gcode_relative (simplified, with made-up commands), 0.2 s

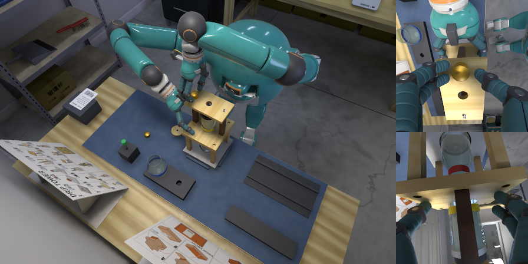R 434 -80 192, 10 77 -62, -98 18 7, 92, tips 0 -55 146, 12 54 147, -12 54 146. L 426 -95 337, 2 -1 -100, -95 30 -2, 36, tips 0 27 145, 12 -26 147, -12 -26 147. Base. Camera 913 129 943, -48 -22 -85, -37 93 -3

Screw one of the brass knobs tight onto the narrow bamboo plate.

T1 G91 G1 X0.0 Y0.0 Z0.0 A0.0 B0.0 C0.0 S90.3
T1 M100 (thumb) 0.0 1.1 0.1
T2 G91 G1 X0.2 Y-0.6 Z0.1 A-0.3 B1.0 C25.2 S36.2
